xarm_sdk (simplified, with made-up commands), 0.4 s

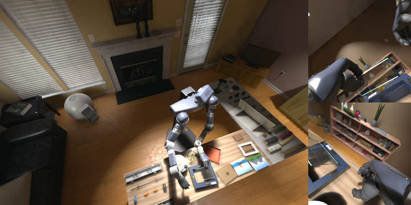R 534 -474 158, 0 26 -97, 100 2 0, 46, tips 15 17 125, 21 77 126, 3 78 126, -13 78 122, -28 80 109. L 546 -232 170, 80 -23 -56, -52 21 -83, 0, tips 15 -40 123, 23 -53 125, 7 -54 125, -10 -43 56, -22 -42 51. Base. Camera 518 -757 1587, -54 28 -79, 50 86 -3
right.set_servo_cartesian([534.3, -473.9, 157.6, 179.9, -15.0, 90.9])
right.set_gripper_position(405)
right.move_thumb(15.5, 16.6, 124.6)
right.move_index(20.9, 77.1, 125.5)
right.move_middle(3.5, 77.5, 125.6)
right.move_ring(-12.8, 77.6, 121.9)
right.move_little(-27.9, 79.7, 109.3)
left.set_servo_cartesian([546.2, -231.9, 170.4, -124.1, 3.0, -107.9])
left.set_gripper_position(0)
left.move_thumb(14.7, -40.5, 123.0)
left.move_index(23.0, -53.2, 124.8)
left.move_middle(6.8, -53.8, 124.9)
left.move_ring(-9.9, -43.3, 55.7)
left.move_little(-21.9, -41.6, 50.7)
base.move(0.0, 0.0, 0.0)

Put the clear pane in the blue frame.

right.set_servo_cartesian([534.3, -474.1, 157.6, 179.9, -15.0, 90.9])
right.move_thumb(15.5, 16.7, 124.6)
right.move_index(20.9, 77.0, 125.5)
right.move_middle(3.5, 77.6, 125.5)
right.move_ring(-12.8, 77.7, 121.9)
right.move_little(-27.9, 79.9, 109.2)
left.set_servo_cartesian([550.1, -234.4, 156.0, -123.7, 2.7, -107.4])
left.move_thumb(15.8, -51.1, 119.6)
left.move_index(21.0, -43.2, 120.4)
left.move_middle(5.2, -44.9, 119.6)
left.move_ring(-10.1, -43.5, 55.6)
left.move_little(-21.2, -41.8, 51.4)
